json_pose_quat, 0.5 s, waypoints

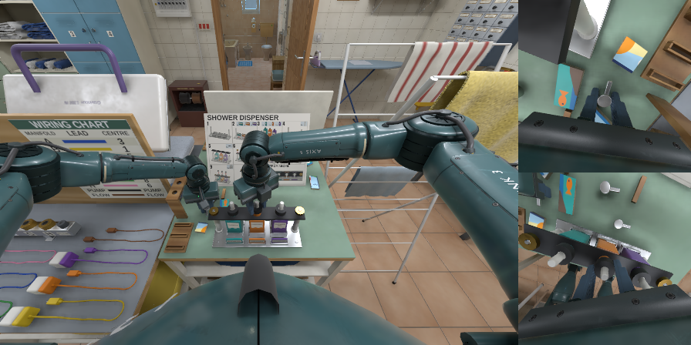R 411 5 141, 0 0 -100, 54 -84 0, 33. L 490 194 15, 0 1 -100, -18 98 1, 23. Base. Head 0 44. Camera 112 0 565, 72 0 -69, 0 -100 0
{"right": {"position": [0.411, 0.005, 0.141], "rotation": [0.001, 0.959, 0.282, -0.002], "gripper": 0.033}, "left": {"position": [0.490, 0.194, 0.015], "rotation": [0.002, 0.090, -0.996, -0.004], "gripper": 0.023}, "base": [0.000, 0.000, 0.000], "head": [-0.002, 0.760]}

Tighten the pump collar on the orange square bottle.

{"right": {"position": [0.412, 0.005, 0.141], "rotation": [0.001, 0.963, -0.268, 0.001], "gripper": 0.024}, "left": {"position": [0.491, 0.194, 0.016], "gripper": 0.014}}
